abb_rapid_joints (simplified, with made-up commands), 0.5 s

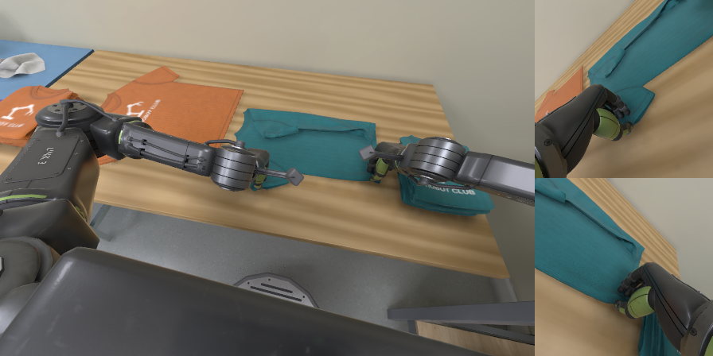R joints 87 54 -104 120 -137 64 -103, 478 -192 16, 1 0 -100, 100 5 1, 14, tips 15 31 125, 21 60 125, 4 60 125, -13 59 122, -28 62 109. L joints 74 41 -93 135 34 -93 97, 381 103 16, 0 -1 -100, -100 -4 0, 13, tips 15 -32 125, 21 -59 126, 4 -60 125, -13 -59 122, -28 -62 110. Torso joints 338. Base. Head 13 57. Camera 89 16 493, 53 13 -84, 23 -97 0
T_ROB_R: MoveAbsJ [86.9,54.0,-103.7,119.5,-137.5,64.2,-102.8], v10, fine, tool0;
T_ROB_R: g_MoveTo 13.6;
T_ROB_R: Set_thumb [15.2,31.5,124.5];
T_ROB_R: Set_index [20.9,60.4,125.4];
T_ROB_R: Set_middle [4.1,59.8,125.1];
T_ROB_R: Set_ring [-12.7,58.9,122.0];
T_ROB_R: Set_little [-27.8,62.5,109.1];
T_ROB_L: MoveAbsJ [73.6,40.5,-93.4,135.2,34.3,-93.2,96.8], v10, fine, tool0;
T_ROB_L: g_MoveTo 12.9;
T_ROB_L: Set_thumb [14.6,-31.6,124.6];
T_ROB_L: Set_index [21.0,-58.9,126.1];
T_ROB_L: Set_middle [4.2,-60.0,125.3];
T_ROB_L: Set_ring [-12.6,-59.3,122.1];
T_ROB_L: Set_little [-27.6,-61.9,109.6];
Set_torso [337.7];
Set_base [0.0,0.0,0.0];
Set_head [13.2,56.7];

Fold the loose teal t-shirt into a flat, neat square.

T_ROB_R: MoveAbsJ [86.7,53.3,-103.7,118.0,-136.9,63.6,-103.5], v20, fine, tool0;
T_ROB_R: g_MoveTo 0.0;
T_ROB_R: Set_thumb [15.1,41.3,124.7];
T_ROB_R: Set_index [20.9,50.8,125.5];
T_ROB_R: Set_middle [4.1,50.4,125.1];
T_ROB_R: Set_ring [-12.7,47.5,121.1];
T_ROB_R: Set_little [-28.0,52.9,109.1];
T_ROB_L: MoveAbsJ [73.5,40.7,-93.3,133.9,34.4,-92.1,96.0], v20, fine, tool0;
T_ROB_L: g_MoveTo 0.5;
T_ROB_L: Set_thumb [15.4,-40.7,124.8];
T_ROB_L: Set_index [21.0,-48.2,125.0];
T_ROB_L: Set_middle [4.2,-50.4,125.3];
T_ROB_L: Set_ring [-12.6,-47.9,121.2];
T_ROB_L: Set_little [-28.0,-50.5,109.7];
Set_base [-0.1,0.0,0.0];
